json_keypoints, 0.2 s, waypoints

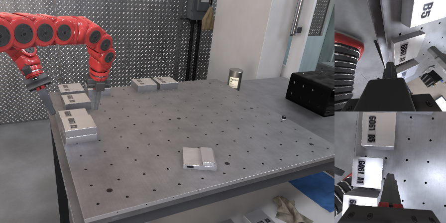R 737 -153 52, 13 23 -96, 71 -70 -7, 0. L 628 -42 50, -14 -56 -81, 67 -66 34, 0. Camera -163 -741 525, 87 28 -41, 34 -94 7
{"right": {"points": [720.4, -180.5, 167.8, 729.4, -146.3, 52.7, 743.6, -160.3, 51.4]}, "left": {"points": [645.8, 25.5, 147.1, 635.2, -48.9, 53.0, 621.8, -35.6, 46.1]}}

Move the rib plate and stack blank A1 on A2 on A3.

{"right": {"points": [720.4, -179.3, 166.7, 728.9, -144.4, 51.7, 744.1, -159.5, 50.2]}, "left": {"points": [645.5, 25.9, 145.8, 634.9, -48.5, 51.7, 621.6, -35.3, 44.9]}}
